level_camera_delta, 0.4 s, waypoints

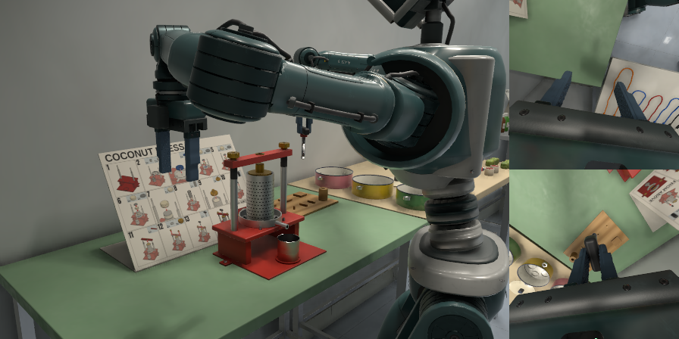R 148 202 1344, -1 100 0, -97 -1 -24, 17. L -133 183 755, 0 100 0, 70 0 -71, 70. Base. Camera 485, 0 24 97, 100 0 0

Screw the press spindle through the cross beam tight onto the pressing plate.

R456443421500423500492 L500500500 B500500500
